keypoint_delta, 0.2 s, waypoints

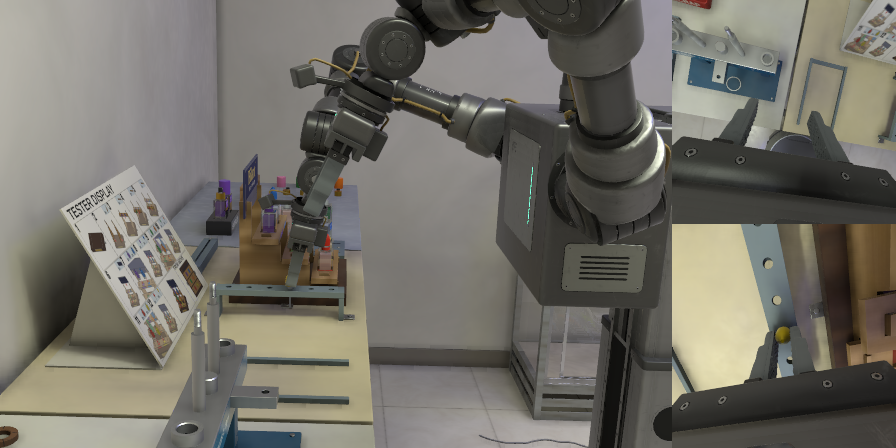R -74 450 1395, -21 98 1, 1 0 100, 16. L -21 197 939, -42 91 1, 2 0 100, 62. Base. Camera 529, 1 24 97, 100 -2 0

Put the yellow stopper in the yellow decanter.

R500455501501500516501500483 L501500500499499500499499500 B499500500
